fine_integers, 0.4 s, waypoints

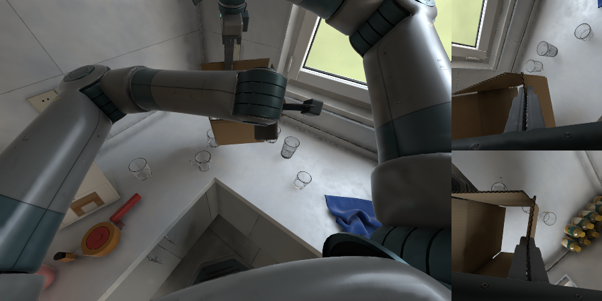R 664 -160 461, 22 -2 -97, 96 -18 22, 3. L 477 -244 393, 57 -47 -67, -71 12 -70, 3. Base. Head -14 50. Camera 131 -21 703, 62 -15 -77, -24 -97 0
66413,-16029,46074,22846,19011,2399,282,47731,-24370,39261,-15675,21900,-11607,312,0,0,0,-2431,8725

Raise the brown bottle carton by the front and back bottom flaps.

64441,-24558,43998,24691,17148,1462,18,44769,-26532,40787,-14982,24569,-10385,0,1,-2,-4,-2429,8725
